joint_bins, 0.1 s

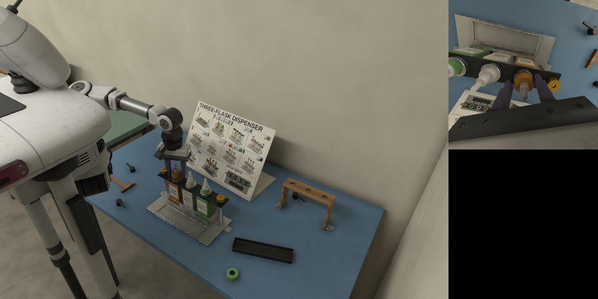R joints -61 108 77 141 69 84 -106, 520 -70 155, 0 0 -100, -41 91 1, 45. Torso joints 628. Base. Camera -90 -739 852, 67 49 -56, 59 -81 -1

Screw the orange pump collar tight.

128 125 127 128 129 130 100 93 128 128 128 128
